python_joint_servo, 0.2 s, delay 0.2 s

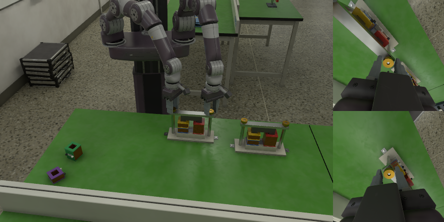R joints -39 47 29 65 0 39 166, 433 109 163, 0 0 -100, -79 61 0, 37. L joints 14 37 34 81 0 28 -167, 465 287 164, 0 0 -100, -45 89 0, 37. Torso joints 862. Base. Camera 1566 52 948, -82 2 -58, 4 100 -2
right.servo_j([-0.673, 0.822, 0.510, 1.131, 0.002, 0.678, 2.905])
right.gripper.move(0.037)
left.servo_j([0.237, 0.646, 0.591, 1.414, 0.005, 0.491, -2.913])
left.gripper.move(0.037)
torso.move(0.862)
base.move(0.000, 0.000, 0.000)

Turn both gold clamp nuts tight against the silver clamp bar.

right.servo_j([-0.675, 0.822, 0.509, 1.133, -0.002, 0.680, 2.303])
left.servo_j([0.239, 0.648, 0.590, 1.414, 0.012, 0.490, -2.304])
